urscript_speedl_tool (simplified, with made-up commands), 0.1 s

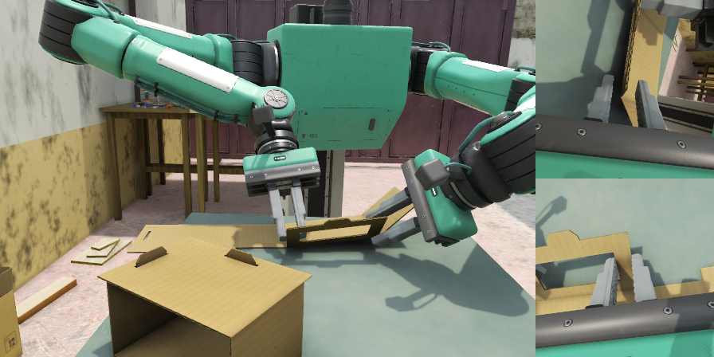R 36 217 565, 15 72 -68, -99 14 -6, 17. L 160 211 565, -59 62 52, -11 -70 70, 26. Camera 254, 0 24 97, 100 -1 0

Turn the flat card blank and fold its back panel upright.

right: speedl(in_tool([0.000, 0.000, 0.000, 0.00, 0.00, 0.00]), a=5)
right: rq_move(221)
left: speedl(in_tool([0.000, 0.000, 0.000, 0.00, 0.00, 0.00]), a=5)
left: rq_move(255)
